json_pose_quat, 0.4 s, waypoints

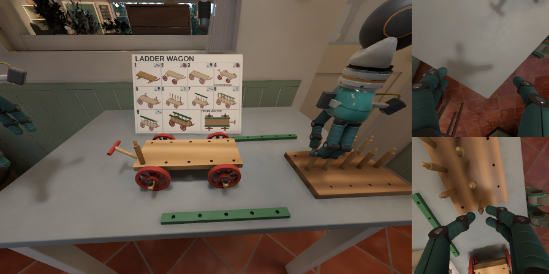R 440 -292 835, 1 1 -100, -96 26 -1, 18, tips 0 -18 146, 12 17 147, -12 17 146. L 439 379 881, 1 0 -100, -85 -53 0, 118, tips 0 69 145, 12 -67 147, -12 -67 147. Base. Head -3 36. Camera 196 -4 1052, 81 -4 -58, -5 -100 0
{"right": {"position": [0.440, -0.292, 0.835], "rotation": [0.005, -0.606, 0.795, 0.000], "gripper": 0.018, "thumb": [0.000, -0.018, 0.146], "index": [0.012, 0.017, 0.147], "middle": [-0.012, 0.017, 0.146]}, "left": {"position": [0.439, 0.379, 0.881], "rotation": [0.000, -0.876, 0.483, -0.004], "gripper": 0.118, "thumb": [0.000, 0.069, 0.145], "index": [0.012, -0.067, 0.147], "middle": [-0.012, -0.067, 0.147]}, "base": [0.000, 0.000, 0.000], "head": [-0.051, 0.620]}

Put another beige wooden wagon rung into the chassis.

{"right": {"position": [0.440, -0.292, 0.806], "rotation": [0.005, -0.604, 0.797, -0.001], "gripper": 0.009, "thumb": [0.000, -0.013, 0.146], "index": [0.012, 0.012, 0.147], "middle": [-0.012, 0.012, 0.146]}, "left": {"thumb": [0.000, 0.068, 0.145]}, "head": [-0.053, 0.619]}
